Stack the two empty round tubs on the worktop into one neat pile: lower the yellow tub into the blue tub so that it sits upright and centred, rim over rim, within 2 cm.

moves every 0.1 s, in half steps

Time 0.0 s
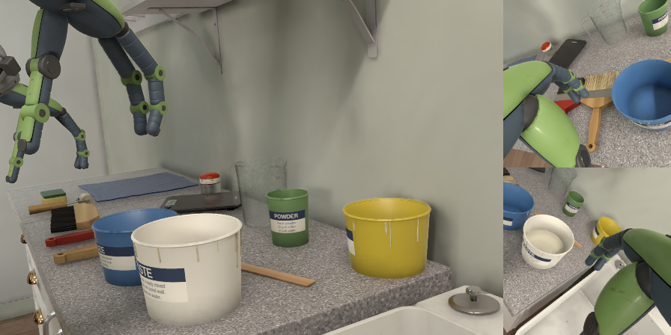C510 R461509374500600500555500583118t515472641i523610644m506610644e380416298 L409531473500600500445500417118t515527641i523390644m506390644e316422432

R496498500t500501500 L498498500
R505500507t500506502i500494500m500494500 L496498500
R520502519502500498500t500511502i500488500m500488500
R543508540504500497500t500511504i500488500m500488500 L492498501
R565514560507500495500t500512501i500488500m500488500 L490498503
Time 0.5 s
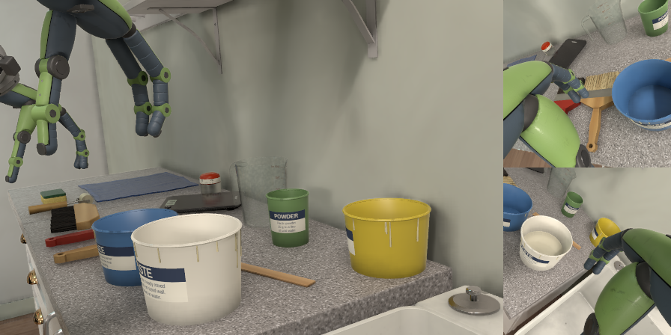C510 R463509376500600501555499583103t515482643i523600644m506600644e383416299 L409531473500600500445500417118t515527641i523390644m506390644e316422432

R583520579509500495500t500510500i500488500m500488500 L485498504
R596522590511500493500t500506498i500488500m500488500 L481500506
R603524595513500492500t500505499i500488500m500488500 L477498507
R605524598513500490500t500506501i500488500m500488500 L475498509
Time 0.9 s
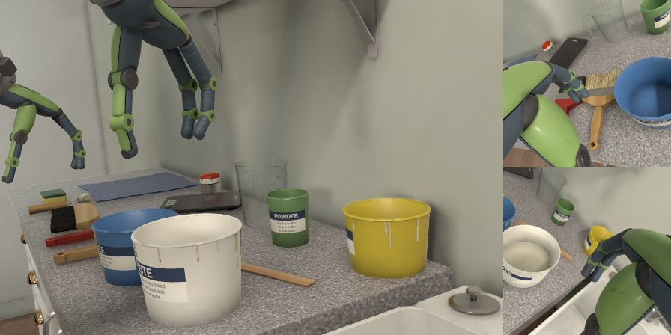C510 R475512387502600505555495583081t515491644i523587644m506587644e400415308 L407531474500600500445500417118t515527641i523390644m506390644e314422432

R607524598516500488500i500490500m500489500 L470498510
R605524598516500488500t500508499i500495500m500495500 L469498510
R605524598516502486500t500506500i500497500m500497500 L468498512
R605524596516502486500t500509501 L468498512
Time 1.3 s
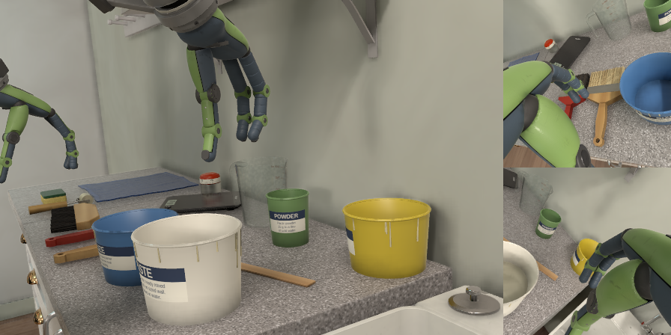C510 R494517404508599513554485583063t515498645i523576644m506576644e415418321 L403531476500600500445500417118t515527641i523390644m506390644e312421432

R605524598518502486500t500503501i500496500m500497500 L466498512
R607524596518500486500t500513503i499490498m500494499 L466498512
R607524598518500488500t500504500i500501500m501500500 L466498512
R607526596518500488500t500508501i500498499m500499499 L466498512
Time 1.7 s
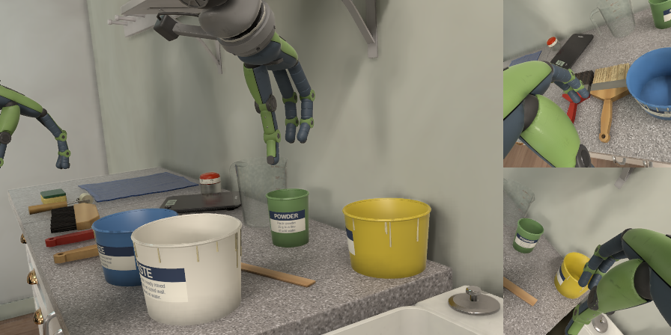C510 R508520417513597520553476581049t515507647i523569643m506572643e429424333 L399531478500600500445500417118t515527641i523390644m506390644e308420432

R605532596518500488500t500498499i501506501m500503501 L466498512
R603538595518500488500m500502500 L468498512
R601548593517500490500 L470500510
R600558589515500490500i500501500m500501500 L473500509
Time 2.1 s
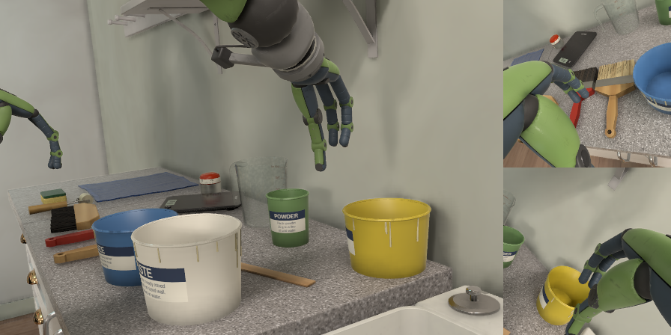C510 R526527434519594529551466578052t515507646i523575644m506575644e445436340 L394531480500600500445500417118t515527641i523390644m506390644e305419433

R591572580513500492500 L477498507
R576586568511502493500 L479498505
R556586549509502495500 L483498504
R534578532 L486498502
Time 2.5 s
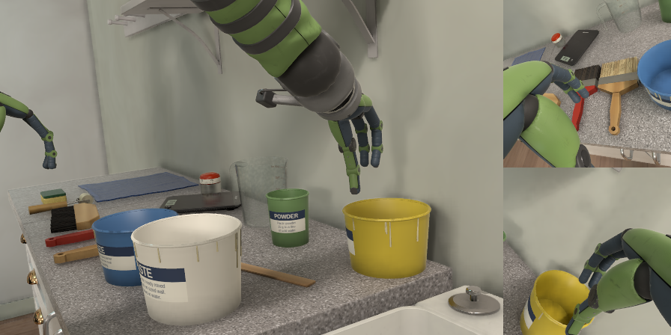C510 R539539446522592534551460576053t515507646i523575644m506575644e458451347 L391531481500600500445500417118t515527641i523390644m506390644e303418433

R518556516 L490498503
hold
hold
R500502500500500498500
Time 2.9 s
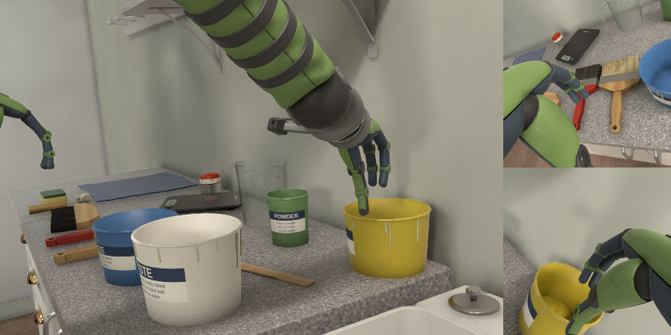C510 R542547448523591535551458575053t515507646i523575644m506575644e461456351 L390531481500600500445500417118t515527641i523390644m506390644e302418433

hold
hold
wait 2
R496496498
R494494497 L494498497
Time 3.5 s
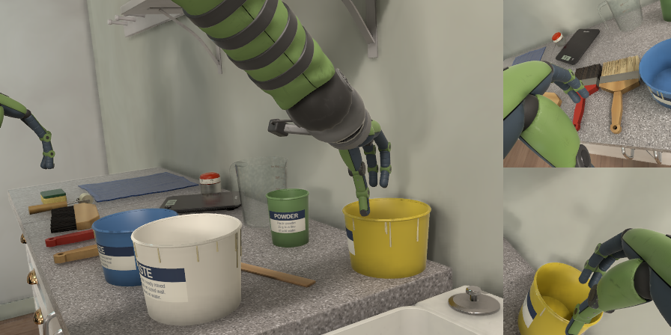C510 R542547448523591535550458575053t515507646i523575644m506575644e461457351 L390531481500600500445500417118t515527641i523390644m506390644e302418433

hold
R494494499
hold
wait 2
R496508500t500504500i500495500m500495500e506510499
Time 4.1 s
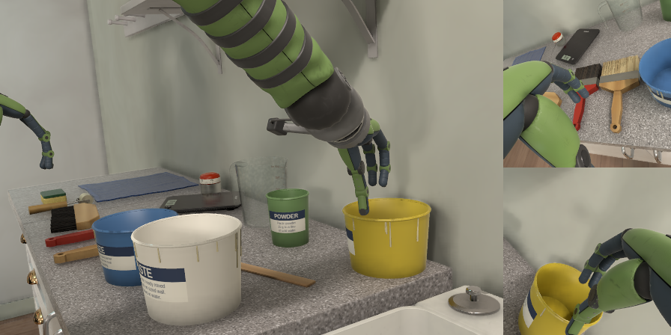C510 R542546448523591535550458575053t515507646i523575644m506575644e460456351 L390531481500600500445500417118t515527641i523390644m506390644e302418433

R496520500
R496538500t500505500i500495500m500495500
R496546501500498500500t500505500i500495500m500495500
R496546501t499505500i500495500m500495500
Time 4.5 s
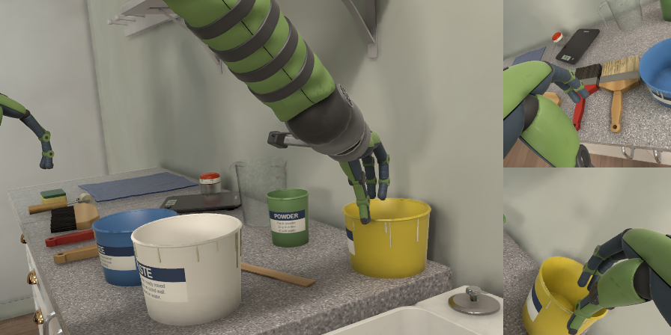C510 R542552448523591535550458576039t515514646i523568644m506568644e461458352 L390531481500600500445500417118t515527641i523390644m506390644e302418433

R498540502t499505500i500495500m500495500
R498530500t500505500i500495500m500495500
R498526500t500505500i500495500m500495500
R496516500t500505500i500495500m500495500
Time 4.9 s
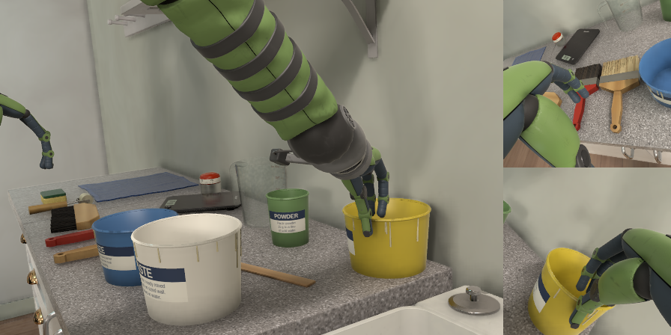C510 R542557448523591535550458576028t515520647i523562644m506563644e463461354 L390531481500600500445500417118t515527641i523390644m506390644e302418433

Rt500505500i500495500m500495500
Rt500505500i500495500m500495500
Rt500505500i500495500m500495500
Rt500505500i500495500m500495500
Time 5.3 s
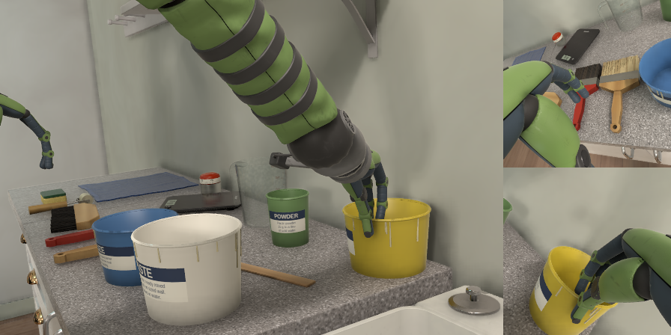C510 R541558448523591535550458576014t515526647i523555644m506556644e463462355 L390531481500600500445500417118t515527641i523390644m506390644e302418433

Rt500505500i500495500m500495500
Ri500495500m500495500
Rt500504499i500495500m500495500
Rt500503499i500495500m500495500
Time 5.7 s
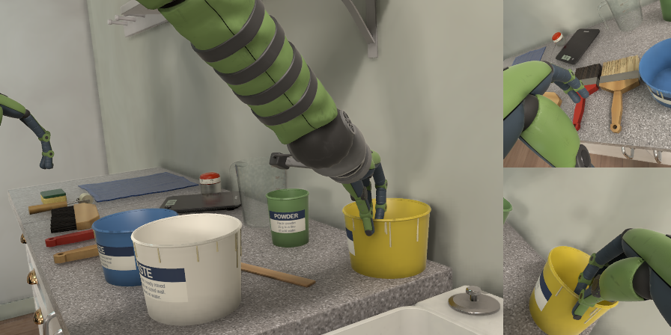C510 R541558448523591535550458576005t515530646i524550644m506550644e463462355 L390531481500600500445500417118t515527641i523390644m506390644e302418433

Rt500499500i500494500m500498500
Rt500506500i499495498m500498498
Rt501516499i497492495m500495497
Rt502525497i496489493m499494496
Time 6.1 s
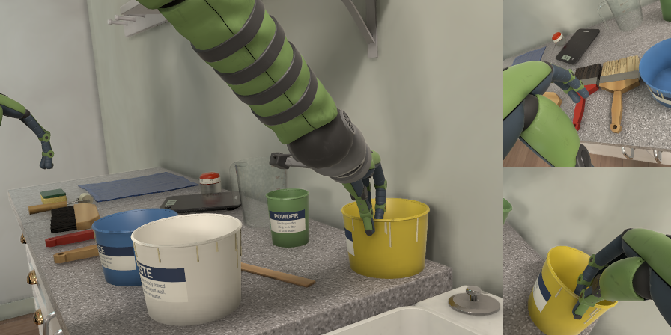C510 R541558448523591535550458576002t515532646i523548643m506549644e463462355 L390531481500600500445500417118t515527641i523390644m506390644e302418433

hold
R498494500t502523497i497487494m499492496
R498478500m500491496
R498458500t503521498
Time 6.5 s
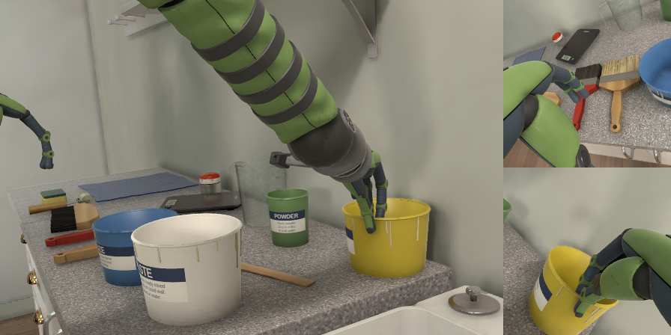C510 R542557448523591535550458576001t514533646i522548644m506550644e463462355 L390531481500600500445500417118t515527641i523390644m506390644e302418433

R494422499e490470470
R490392501e485458456
R476370501500496498500e476446447
R460360501500494498500
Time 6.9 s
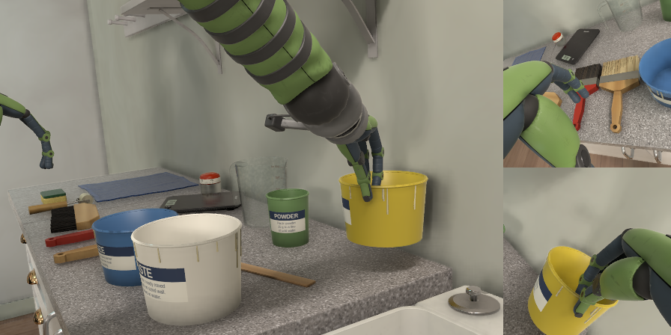C510 R541545448523591535550458576001t514533646i522548644m506550644e461456349 L390531481500600500445500417118t515527641i523390644m506390644e302418433

R435368504500490500500
R410380507502490500500
R386404510502488500500
R372426512500488500500
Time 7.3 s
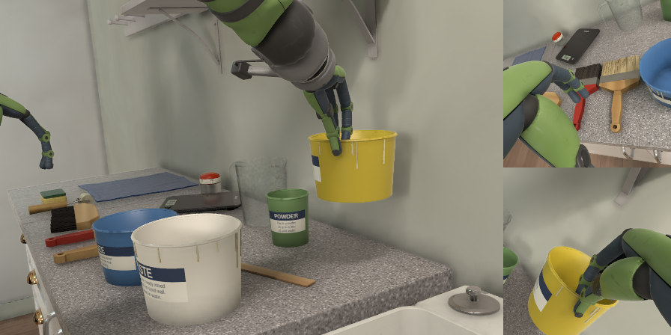C510 R528525450521590537545457578001t514533646i522548644m506550644e453444344 L390531481500600500445500417118t515527641i523390644m506390644e302418433

R359450513500486500500 L498498500
R353468514500484500500
R349484516500484500500
R349492516500484500500
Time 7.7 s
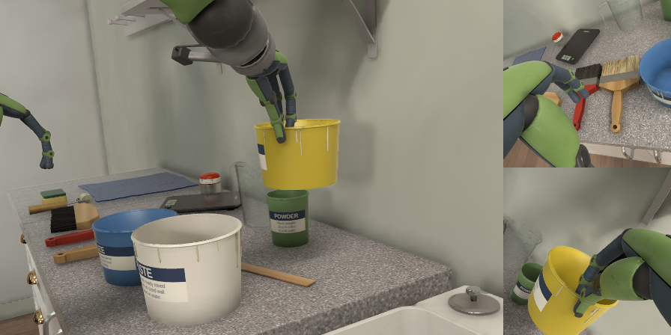C510 R506520452518590539539457582001t514533646i522548644m506550644e442434341 L390531481500600500445500417118t515527641i523390644m506390644e302418433

R351498516500484500500
R351502514500484500500
R351504514500484500500e436458516
R351504516500484500500e431460522
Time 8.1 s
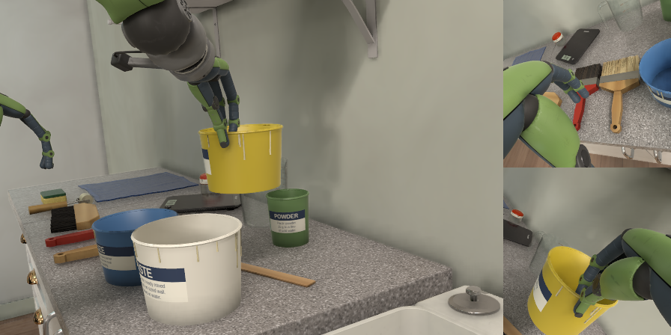C510 R484521454515590540532457585001t514533646i522548644m506549644e433426343 L390531481500600500445500417118t515527641i523390644m506390644e302418433

R351502516500484500500e428460525
R351502516500486500500e431464524
R357504515500488500500e439470519
R361506515500490500500e446476515
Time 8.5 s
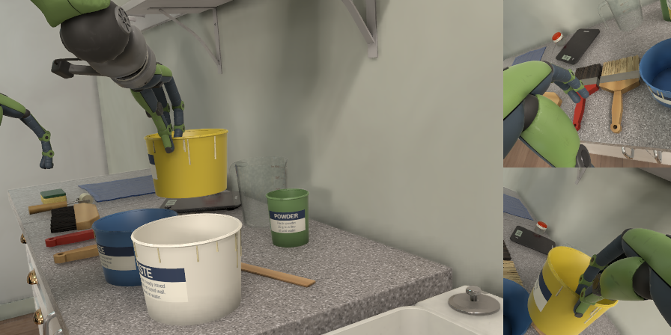C510 R462521457512590541525457587001t514533646i522548644m506550644e422421346 L390531481500600500445500417118t515527641i523390644m506390644e302418433

R373510515500490500500e445480523
R386514512e442482531
R398518512500494500500e439484541
R416526510500496500500e446488548
